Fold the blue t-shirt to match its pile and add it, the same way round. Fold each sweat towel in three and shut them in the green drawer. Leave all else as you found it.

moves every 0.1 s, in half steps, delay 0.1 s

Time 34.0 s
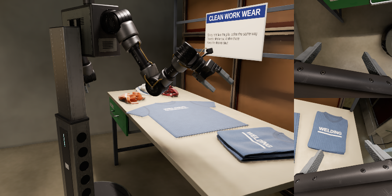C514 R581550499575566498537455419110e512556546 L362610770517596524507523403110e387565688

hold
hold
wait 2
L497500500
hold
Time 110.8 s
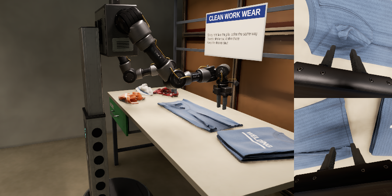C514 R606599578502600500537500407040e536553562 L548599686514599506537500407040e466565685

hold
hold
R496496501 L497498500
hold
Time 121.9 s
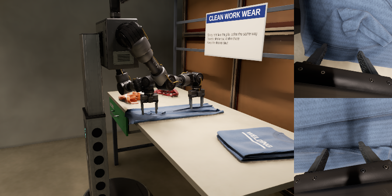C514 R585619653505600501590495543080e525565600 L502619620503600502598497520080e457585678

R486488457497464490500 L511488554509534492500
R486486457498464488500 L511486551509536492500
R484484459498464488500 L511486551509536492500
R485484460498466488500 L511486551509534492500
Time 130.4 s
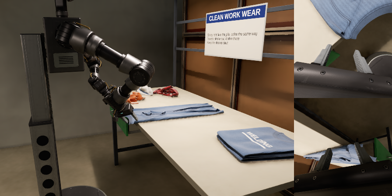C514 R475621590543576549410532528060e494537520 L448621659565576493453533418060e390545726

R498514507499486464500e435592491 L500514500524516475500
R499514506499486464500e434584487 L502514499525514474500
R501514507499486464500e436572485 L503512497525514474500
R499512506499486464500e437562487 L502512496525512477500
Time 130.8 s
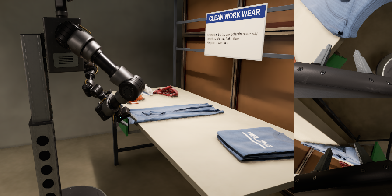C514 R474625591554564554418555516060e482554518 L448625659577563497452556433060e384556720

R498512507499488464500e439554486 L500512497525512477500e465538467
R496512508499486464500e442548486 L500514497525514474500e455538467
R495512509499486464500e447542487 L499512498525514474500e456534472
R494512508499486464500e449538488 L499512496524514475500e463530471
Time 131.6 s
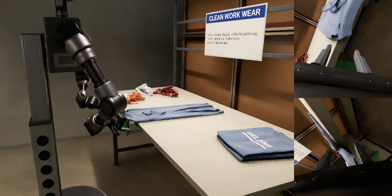C514 R473630595569535563454589502060e459573513 L448629657594535499467589468060e370570707

R498500510492514468500e403546508 L503500497526492481500e471536443
R499500508492516468500e402542516 L503500497526492481500e473534442
R499500508493516470500e404536528 L503500497526494481500e474530441
R499500511493516470500e407530538 L503500497526494481500e477528438
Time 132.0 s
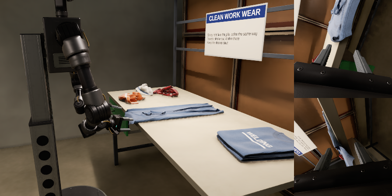C514 R472629597582521554475597500060e440582515 L449629657597520509481597484060e364577696

R496500511492516468500e410524546 L503500497526492481500e482526437
R496500508494512477500e434516539 L502500496520494486500
R497500503
hold
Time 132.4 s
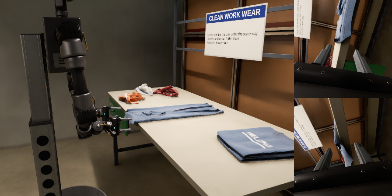C514 R472629599589507545494600497060e423587523 L449629656599507515493600499060e361582684

hold
R501500502500500500490 L500500500
R512498505e500500497
R525496508e502500496
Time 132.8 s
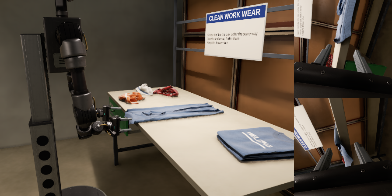C514 R472630599589507545494600497056e422587523 L449629656599507515493600499060e361583683

R532494510e501500494
R533496509e502498496
R533496509e500498497
R530496509e500500497
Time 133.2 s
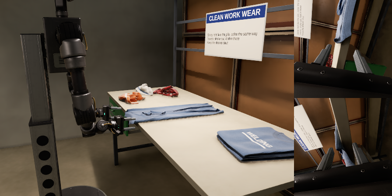C514 R479629601589507545494600497050e422587523 L449629656599508515493600499060e361583683

R518496506e500500497
hold
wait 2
R501500502500500500460
R501500502500500500460
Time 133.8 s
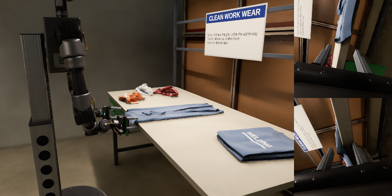C514 R482628602589507545494600497050e422587522 L449629656599507515493600499060e361583683

R501500502500500500460
R501500502500500500460
R503496500500500500466
hold
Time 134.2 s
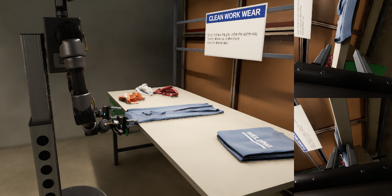C514 R481629602589508545493600496012e422587522 L449629656599507515493600499060e361583683

hold
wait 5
R504502502
R503502500
R496502498
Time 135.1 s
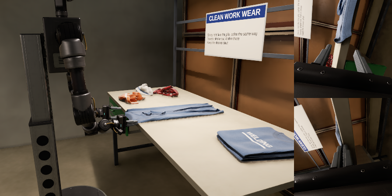C514 R481628602589507545493600497004e422587522 L449629656599507515493600499060e361583683

R488502495e484500493
R481502493e475502489
R477502491e474502488
R475502489e477502488
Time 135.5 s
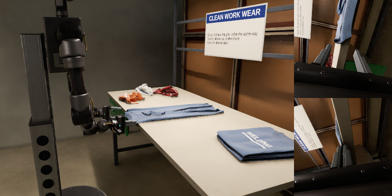C514 R479628601589507545494600497004e420587521 L449630656599507515493600499060e361582683

R477502491e477500488
R486500493
hold
hold
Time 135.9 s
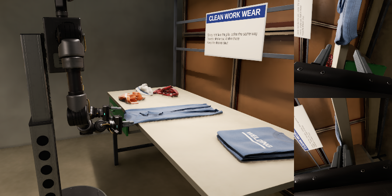C514 R476628599589508545493600497004e415587519 L449629656599507515493600499060e361583683

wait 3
L511496488e494504487
L525494480e495508478
L534494485e498508478
L537496498e503504487
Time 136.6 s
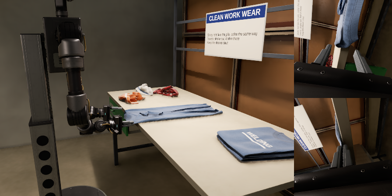C514 R475628599589508545493600497004e415587519 L452629654599507515493600499060e360583681

L536500506
L534500506
L522500505
hold
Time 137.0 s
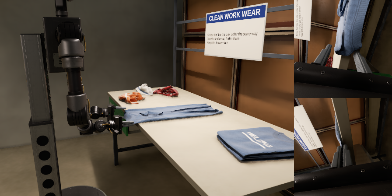C514 R476628599589508545493600497004e415587519 L459629654599507515493600499060e362584679

L500500500
hold
L500500500502500499460
L500500500502500499460
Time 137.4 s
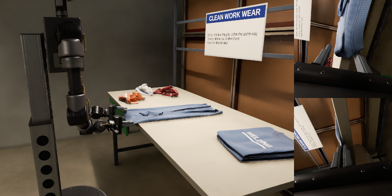C514 R475628599589508545493600497004e415587519 L460628655599507515493600499060e363584679

L500500500500500500460
L500498500500500500460
L500498500500500500490
L500500500500500500490
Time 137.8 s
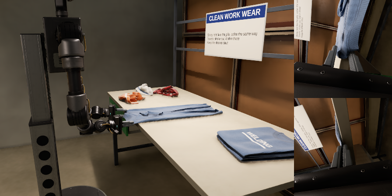C514 R476628599589508545493600497004e415587519 L460628655599507515493600499024e363584679

L500500500500500500493
L500500500500500500491
L500500500500500500495
hold
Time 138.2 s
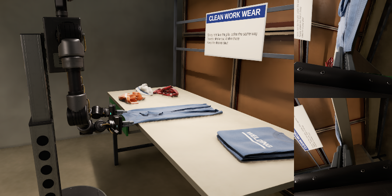C514 R476628599589508545493600497004e415587519 L461628655599506515494600499005e363584679

hold
L497504500498500501500
hold
hold
hold
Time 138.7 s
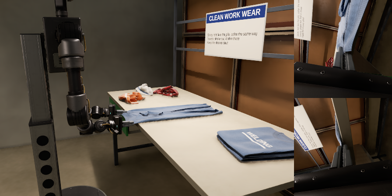C514 R475628599589508545493600497004e415587519 L461628655599506515494600499004e363584679

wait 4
R501488502500500497500e495500491 L501488502
R507474502e493500482 L507474502499500506500
R521464506498500501500e507498481 L521464506498500507500
R532462510497500505500 L533460509499500506500
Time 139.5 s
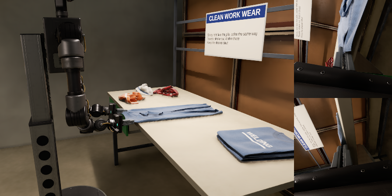C514 R476625600589507545494600496004e415587517 L461625655598509515491600499004e363583682

R542462510498502507500 L542462510499498506500
R543462511498502507500 L542464510498498507500
R541462512498504507500 L541462512498498507500
R539462512498504507500 L539462512499498508500
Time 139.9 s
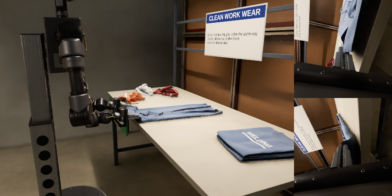C514 R485617602589512544489599494004e420587515 L470617657598514516487599497004e367581687

R539462512497502505500 L540462511499498508500
R540462511495502507500 L540462511499498508500
R542462510496502508500 L541462512498498507500e533486522
R540464511496504508500 L540462511498498507500
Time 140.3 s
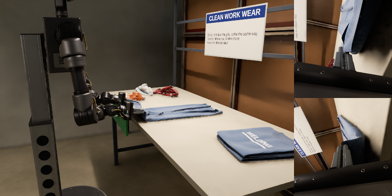C514 R493609604589518542484598492004e426586516 L478609660596519518481598496004e372579691

R540464511498504507500 L540464511499498508500
R540462511498502507500 L540462511499498508500
R539462509498502507500 L539462512498498507500
R540462511495502507500 L540462511498498507500
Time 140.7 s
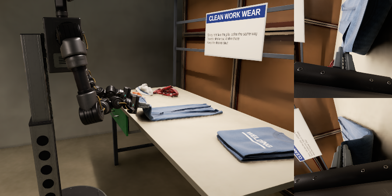C514 R501601607589523540479597491004e432585518 L486601662595525519476597495004e379576695

R541462512496502508500e536490522 L541462512499498508500
R541460512496502508500e541490521 L543460511499500508500
R543458511496502508500e539490522 L543458511498500507500
R543458511498502507500e536490525 L541458512498498507500
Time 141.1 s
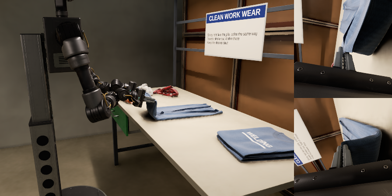C514 R510593609588529537473596488004e439583522 L495593664593530520470595494004e386573697

R543458511498502507500e537486526 L541458512496498508500
R541460512498502507500 L543460511498498510500
R541458512498502507500 L543458511499498508500
R541458512496502508500 L543458511498500507500
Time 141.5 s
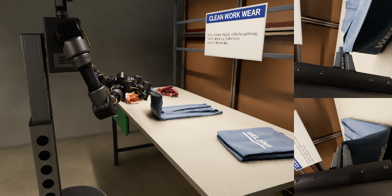C514 R519584612587534536468594487004e447581527 L504584667591536521465593492004e394569699

R543458511496502508500 L543458511498500507500
R543458511498502507500 L541458512498498507500
R543458511498502507500 L540458511498498507500
R542460510496502508500 L540460511498498510500
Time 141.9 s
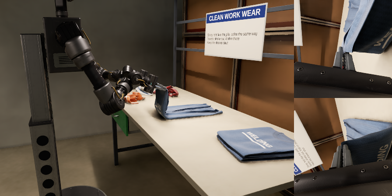C514 R527577614586539534464592486004e455577533 L512577669589540521461592491004e402564701

R540460511496502508500 L543458511498500510500
R541458512498502507500 L541458512498500507500
R541458512498502507500 L541458512498498507500
R542458510498502507500 L540460511498498507500
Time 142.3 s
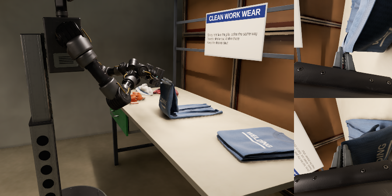C514 R537567617584544532458590485004e462572539 L522567672586546521456589489004e409562698

R542458510496502508500 L542458510498498507500
R542462510 L542464510498500507500
R540490511498500504500 L541490512499500506500
R539520512 L540520511
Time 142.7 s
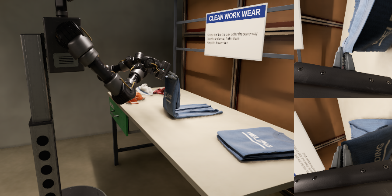C514 R545560619582549530454587483004e468567546 L530560674584550521452587487004e417561691

R539536512 L539536512
R539538512 L537536511
R540540511 L539538512
R539540509 L540538511
